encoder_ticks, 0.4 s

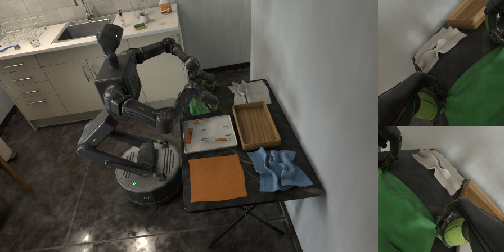R joints 77 33 -85 102 47 -71 62, 538 -72 13, 0 0 -100, 98 20 0, 0, tips 16 42 122, 23 57 124, 6 57 123, -10 40 62, -21 40 56. L joints 82 43 -92 106 49 -66 64, 537 140 13, 0 0 -100, -99 14 0, 0, tips 16 -43 121, 23 -57 123, 6 -57 123, -10 -41 62, -21 -40 56. Torso joints 259. Base. Camera 547 -1335 1029, -10 74 -66, 99 0 -15
2927,2420,1080,3205,2578,1242,2758,0,16,42,122,23,57,124,6,57,123,-10,40,62,-21,40,56,2983,2533,1006,3249,2610,1299,2776,0,16,-43,121,23,-57,123,6,-57,123,-10,-41,62,-21,-40,56,259,0,0,2048

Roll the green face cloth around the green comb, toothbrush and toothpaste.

2926,2420,1079,3204,2578,1242,2757,0,17,47,120,23,54,124,6,55,123,-10,40,58,-21,40,53,2982,2533,1004,3248,2610,1298,2776,0,16,-46,120,23,-55,123,6,-56,123,-10,-41,58,-21,-41,54,259,0,0,2048
